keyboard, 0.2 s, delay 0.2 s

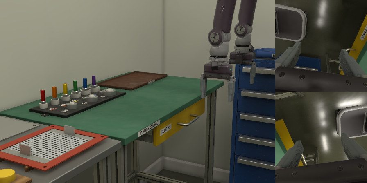R 455 343 1631, -1 100 0, 86 0 -50, 94. L 294 348 1355, 0 100 0, -86 0 51, 94. Base. Camera 1262, 0 23 97, 100 1 0

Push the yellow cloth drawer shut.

esc
